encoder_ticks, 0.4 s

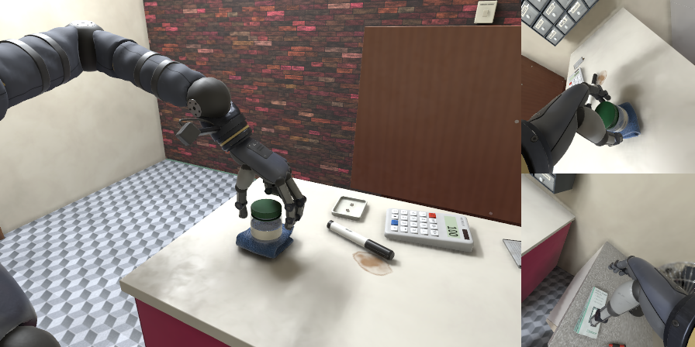R joints 106 5 -82 83 -111 93 -104, 562 78 240, 0 0 -100, 100 0 0, 96, tips 15 -12 123, 21 106 124, 4 106 125, -13 107 122, -28 104 102. L joints 64 112 -77 115 81 -40 21, 385 538 53, 0 0 -100, -99 -15 0, 72, tips 15 -3 124, 24 -90 125, 6 -90 125, -10 -40 63, -22 -40 57. Torso joints 647. Camera 654 75 376, -47 78 -41, 86 51 -2
3257,2103,1110,2987,783,3103,863,96,15,-12,123,21,106,124,4,106,125,-13,107,122,-28,104,102,2773,3317,1167,3362,2966,1594,2281,72,15,-3,124,24,-90,125,6,-90,125,-10,-40,63,-22,-40,57,647

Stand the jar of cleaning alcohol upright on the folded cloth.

3257,2103,1110,2988,783,3103,863,96,15,-12,123,21,106,124,4,106,125,-13,107,122,-28,104,102,2802,3346,1259,3369,3049,1489,2234,72,15,-3,124,23,-90,125,6,-91,125,-10,-40,65,-22,-39,58,647
